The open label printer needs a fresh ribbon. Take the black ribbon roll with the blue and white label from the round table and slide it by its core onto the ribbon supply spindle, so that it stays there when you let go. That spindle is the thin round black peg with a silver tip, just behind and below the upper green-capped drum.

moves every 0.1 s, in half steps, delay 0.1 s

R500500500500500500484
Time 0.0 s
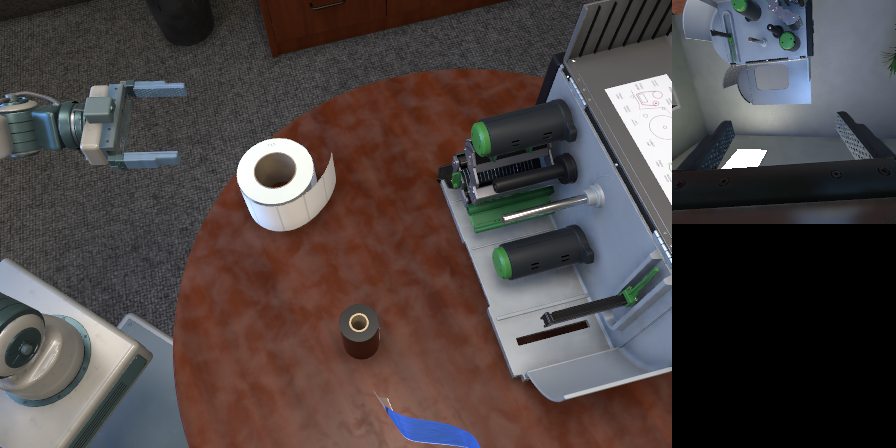C563 R431674381600507503497499600110e346623310

R512506489502504506500
R531514471505510514500
R554522451506516523500
R569532435510518527500
R577538429509518530500
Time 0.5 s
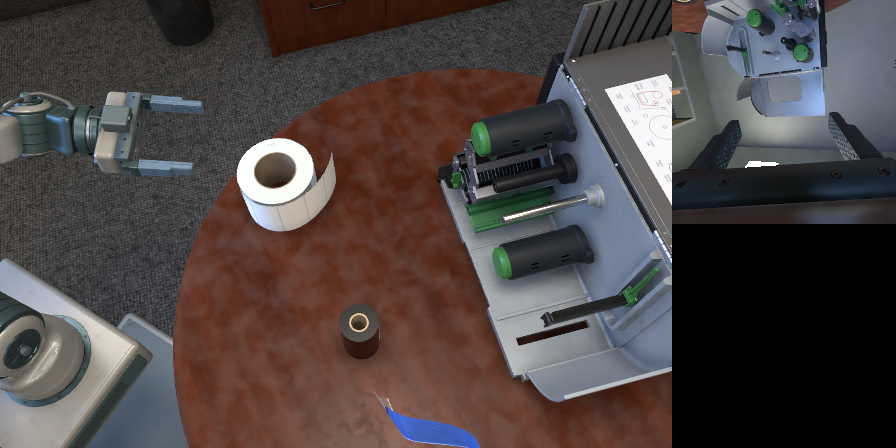C563 R439677374598518496505496600094e346623309

R579540425509520530500
R578542427509520530500
R576544428511520529500
R576546428511520529500
R574548429509520530500
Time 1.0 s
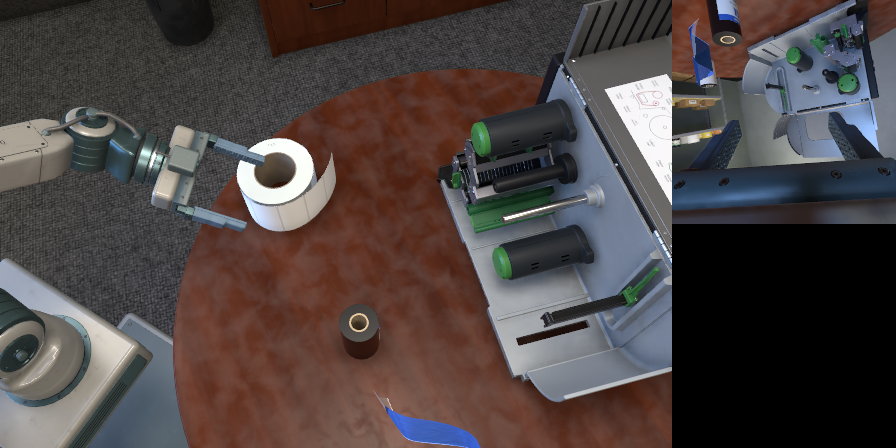C563 R458688356588544482524490597094e349622312

R574552432509520530500
R572554433509518530500
R571560434508518529500
R566562435510520527500
R563568437511520529500
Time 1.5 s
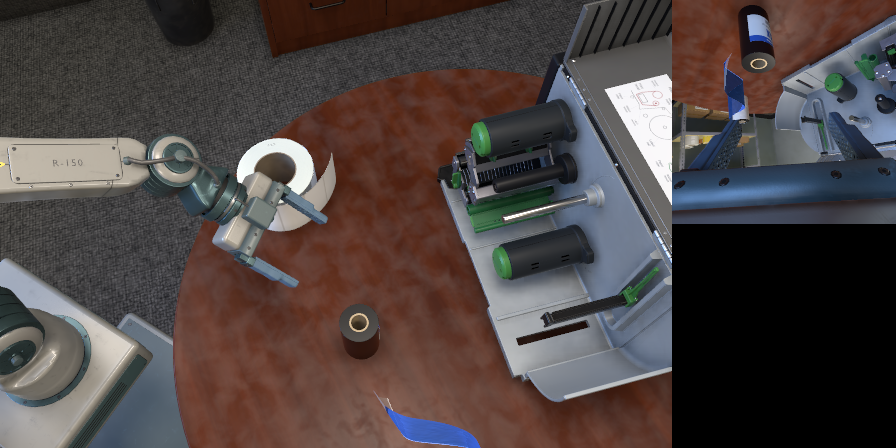C563 R477702338570566473543491590094e361623324

R561572441509520530500
R554574449509520530500
R542570460509520530500
R529558469509516526500
R519544479508514521500
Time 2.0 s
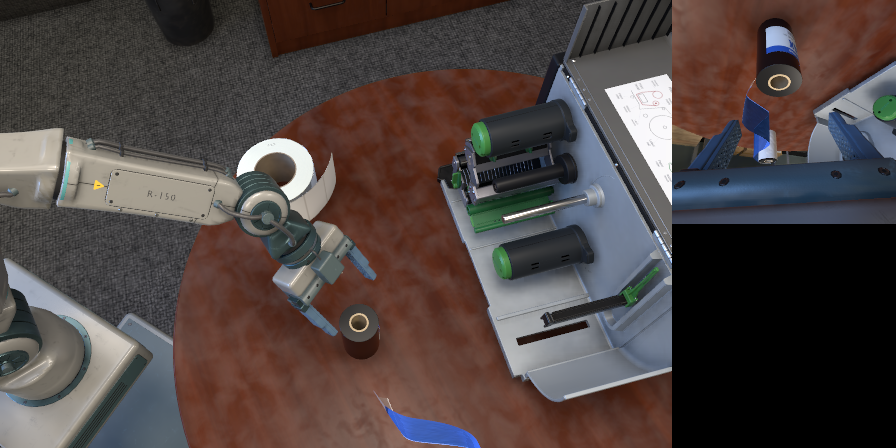C563 R490719325545584470560497580094e384629335

R512528489505510514500
hold
R500502500501500502500
hold
hold
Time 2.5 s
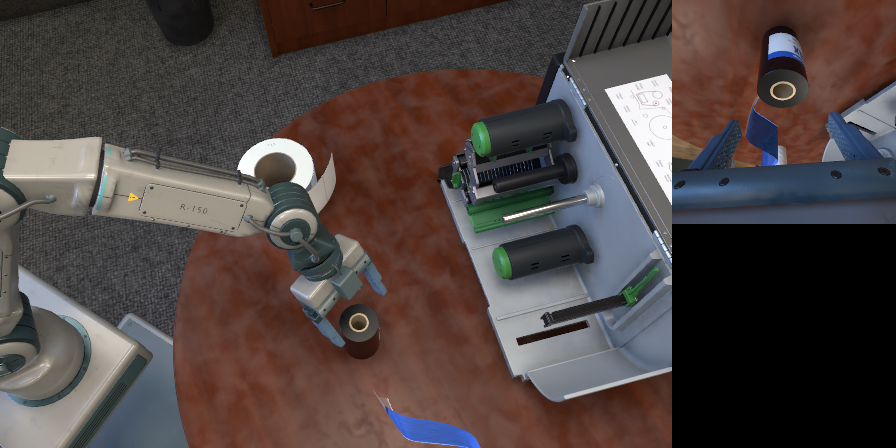C563 R492724323536588470564500577094e393633336

R500530500
R501560502
R501580502
R501572502
R500554500
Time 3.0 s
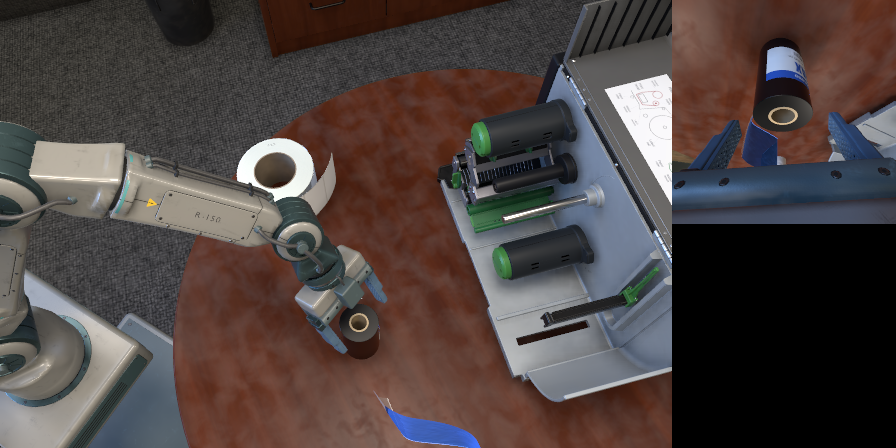C563 R493736323536588470564500577094e397636338

R500536500
R497518500
hold
hold
hold
hold
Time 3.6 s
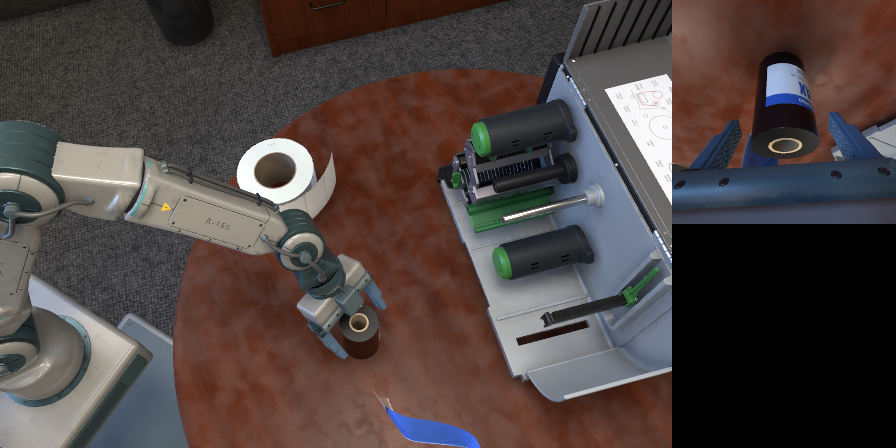C563 R493742323536588470564500577094e400639340

R502500499500500500460
R502500499500500500460
R500500500500500500460
R498500501500500500490
R500500500500500500490
R500500500500500500490
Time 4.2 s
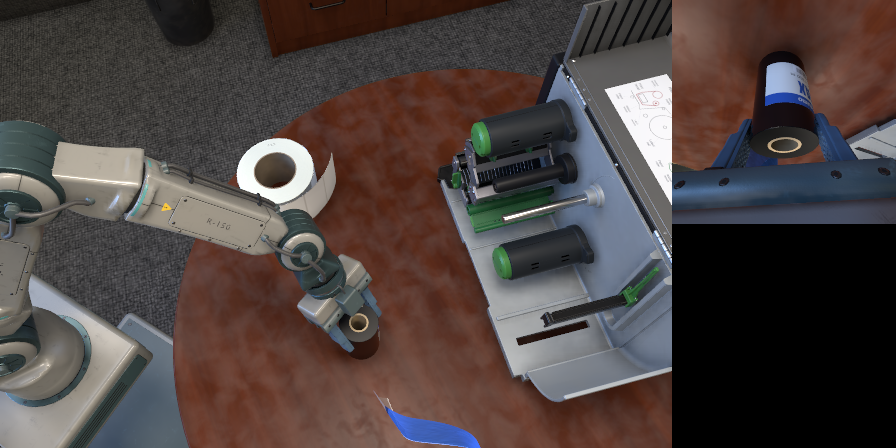C563 R493742323536588470564500577064e400639340

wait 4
R499488498503504500500
R499476496507510500500
R501458492513516498500
R499452488520522498500
R499446488525528497500
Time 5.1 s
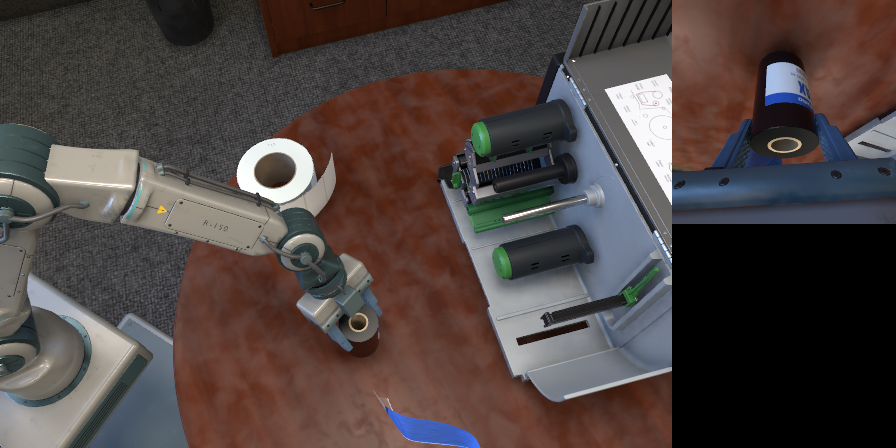C563 R493739322534590472568496573064e399637337

R499448488526532498500
R501452492527532500500
R503458493527530500500
R502460496527530500500
R500462500527530500500
